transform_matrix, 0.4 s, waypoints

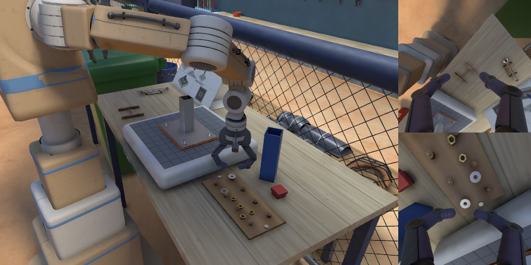R 380 -437 51, 0 0 -100, -69 73 0, 31, tips 0 -24 130, 0 24 131. L 293 310 252, 0 -1 -100, 84 55 0, 57, tips 0 37 146, 0 -36 146. Base. Camera -156 -947 599, 54 68 -50, 78 -62 -1
right matrix: -0.726 -0.688 0.001 0.380 -0.688 0.726 -0.002 -0.437 0.001 -0.002 -1.000 0.051; gripper: 0.031; thumb: 0.000 -0.024 0.130; index: 0.000 0.024 0.131
left matrix: -0.547 0.837 0.000 0.293 0.837 0.547 -0.005 0.310 -0.004 -0.003 -1.000 0.252; gripper: 0.057; thumb: 0.000 0.037 0.146; index: 0.000 -0.036 0.146
base: 0.000 0.000 0.000

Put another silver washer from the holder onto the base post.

right matrix: -0.720 -0.694 0.000 0.377 -0.694 0.720 -0.002 -0.436 0.001 -0.001 -1.000 0.017
left matrix: -0.547 0.837 0.000 0.293 0.837 0.547 -0.006 0.310 -0.005 -0.003 -1.000 0.252; index: 0.000 -0.037 0.146
